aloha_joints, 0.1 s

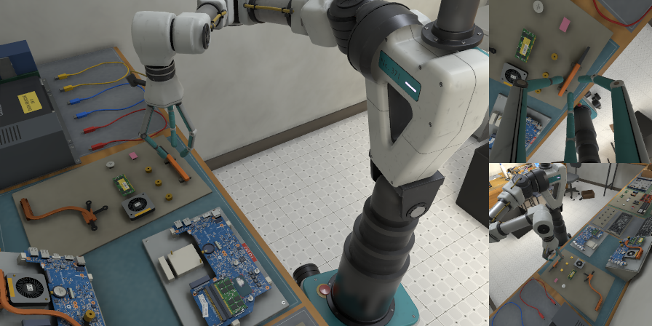R joints 69 65 -59 136 86 -102 -131, 454 -262 66, 0 0 -100, -95 -32 0, 36, tips 0 -24 200, 21 12 200, -21 12 199. Torso joints 270. Base. Camera 492 487 694, -20 -71 -68, -96 28 0
[1.211, 1.139, -1.038, 2.369, 1.509, -1.781, -2.294, 0.20, 0.000, -0.024, 0.200, 0.021, 0.012, 0.200, -0.021, 0.012, 0.199, 0.270, 0.000, 0.000, 0.000]

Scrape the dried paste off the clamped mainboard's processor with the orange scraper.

[1.193, 1.138, -1.049, 2.373, 1.486, -1.767, -2.293, 0.20, 0.000, -0.024, 0.200, 0.021, 0.012, 0.200, -0.021, 0.012, 0.200, 0.270, 0.000, 0.000, 0.000]
